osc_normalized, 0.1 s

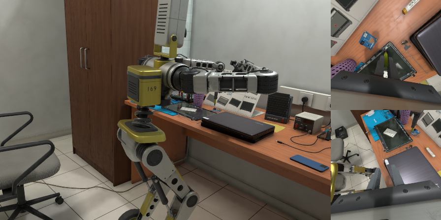R 379 -54 997, 0 71 -71, 100 0 0, 30. L 584 237 871, -1 3 -100, -67 -74 -2, 10. Base. Camera -632 -1185 1320, 48 83 -29, 87 -49 4

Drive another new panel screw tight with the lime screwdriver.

[0.000, 0.000, 0.000, 0.000, 0.000, 0.000, 0.46, -0.001, 0.001, 0.002, -0.003, 0.002, 0.006, 1.00, 0.000, 0.000, 0.000]
